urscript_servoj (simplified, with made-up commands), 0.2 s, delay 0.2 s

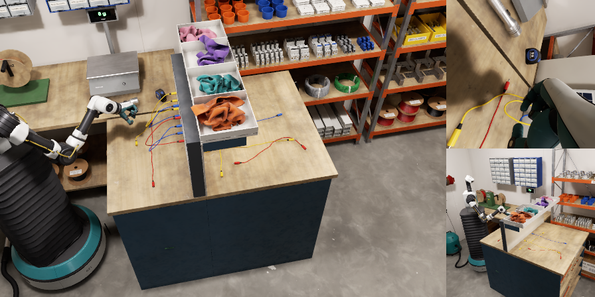R joints 24 13 101 6 -80 -42, 560 -349 125, 22 -51 -83, 86 51 -8, 12, tips 17 26 106, 18 63 107, 6 43 74, -10 40 66, -21 39 60. Torso joints 407. Base. Camera -464 -1761 1691, 53 42 -73, 60 -80 -3
servoj([0.4119, 0.2228, 1.7582, 0.1041, -1.3892, -0.7361])
rq_move(223)
set_thumb([0.017, 0.026, 0.106])
set_index([0.018, 0.063, 0.107])
set_middle([0.006, 0.043, 0.074])
set_ring([-0.010, 0.040, 0.066])
set_little([-0.021, 0.039, 0.060])
set_torso([0.407])
set_base([0.000, 0.000, 0.0000])

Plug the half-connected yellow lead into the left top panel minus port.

servoj([0.3858, 0.0636, 1.6321, -0.4574, -1.3135, -0.3673])
rq_move(246)
set_thumb([0.017, 0.032, 0.105])
set_index([0.018, 0.060, 0.106])
set_middle([0.006, 0.044, 0.074])
set_ring([-0.010, 0.041, 0.065])
set_little([-0.021, 0.039, 0.059])
set_base([0.000, 0.000, -0.0001])
